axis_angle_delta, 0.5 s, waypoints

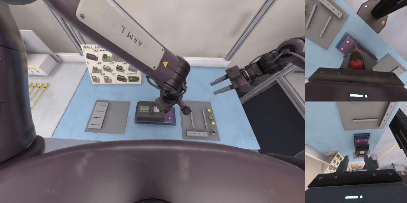R 447 -326 263, 0 67 -75, -100 0 1, 48. L 339 -70 223, 0 0 -100, -51 86 0, 33. Base. Head 0 60. Camera 121 -4 692, 49 0 -87, 0 -100 0

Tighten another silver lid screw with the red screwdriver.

right position: 0.0 0.0 0.0; rotation: -0.72 -0.42 -0.56 0.2
left position: -0.1 0.0 0.7; rotation: -0.01 0.00 1.00 22.1; gripper: 0.0
base: 0.0 0.0 0.0
